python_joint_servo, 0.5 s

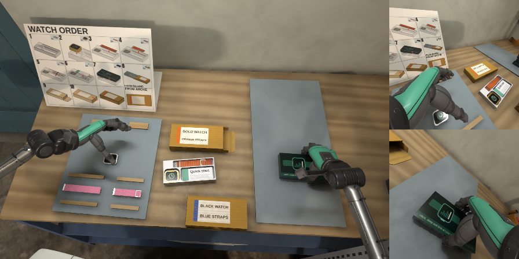R joints 69 90 -62 97 85 -48 8, 531 -484 31, -1 1 -100, 100 1 -1, 78, tips 16 0 124, 21 93 125, 4 93 125, -13 92 121, -28 90 109. L joints 106 67 -96 111 103 -36 40, 544 115 114, -14 -63 -76, -98 21 1, 96, tips 15 12 123, 21 -106 124, 4 -106 125, -13 -107 122, -28 -101 104. Torso joints 171. Base. Camera 186 -154 907, 47 4 -88, 6 -100 -2
right.servo_j([1.205, 1.578, -1.086, 1.701, 1.481, -0.833, 0.147])
right.gripper.move(0.078)
right.move_thumb(0.016, 0.000, 0.124)
right.move_index(0.021, 0.093, 0.125)
right.move_middle(0.004, 0.093, 0.125)
right.move_ring(-0.013, 0.092, 0.121)
right.move_little(-0.028, 0.090, 0.109)
left.servo_j([1.856, 1.163, -1.669, 1.932, 1.798, -0.631, 0.690])
left.gripper.move(0.096)
left.move_thumb(0.015, 0.012, 0.123)
left.move_index(0.021, -0.106, 0.124)
left.move_middle(0.004, -0.106, 0.125)
left.move_ring(-0.013, -0.107, 0.122)
left.move_little(-0.028, -0.101, 0.104)
torso.move(0.171)
base.move(0.000, 0.000, 0.000)

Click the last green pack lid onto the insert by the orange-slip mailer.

right.servo_j([1.270, 1.554, -0.988, 1.793, 1.427, -1.030, 0.248])
right.gripper.move(0.063)
right.move_thumb(0.015, 0.012, 0.125)
right.move_index(0.021, 0.086, 0.126)
right.move_middle(0.005, 0.089, 0.125)
right.move_ring(-0.012, 0.090, 0.122)
right.move_little(-0.028, 0.089, 0.109)
left.servo_j([1.855, 1.163, -1.669, 1.930, 1.799, -0.630, 0.688])
left.move_thumb(0.015, 0.012, 0.122)
left.move_index(0.021, -0.105, 0.124)
left.move_ring(-0.013, -0.107, 0.121)
left.move_little(-0.028, -0.104, 0.102)
